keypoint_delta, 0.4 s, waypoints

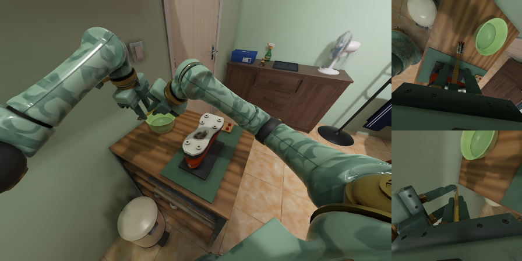R -148 256 382, -70 64 33, 69 73 4, 9. L -181 271 394, 11 97 23, 23 -25 94, 36. Base. Head -26 43. Camera 553, 0 68 74, 100 0 0

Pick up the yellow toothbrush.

R495485518535531514528513514 L473448469499500500499500500 B501500500
